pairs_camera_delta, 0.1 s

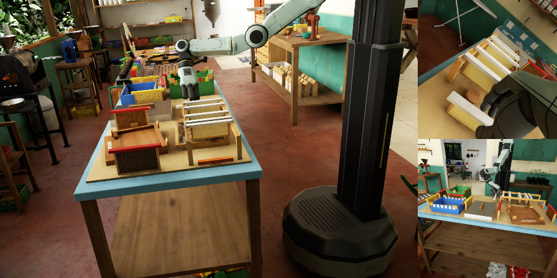R -67 -167 1552, 7 92 39, 12 38 -92, 27, tips 19 33 148, 30 79 150, 8 79 150, -13 48 79. Base. Camera 1403, -8 -91 -40

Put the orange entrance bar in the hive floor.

position x=-1 y=-8 z=-4 grip=+1 thumb thumb_x=+0 thumb_y=+0 thumb_z=+0 index index_x=+0 index_y=+0 index_z=+0 middle middle_x=+0 middle_y=+0 middle_z=+0 ring ring_x=+0 ring_y=+0 ring_z=+0
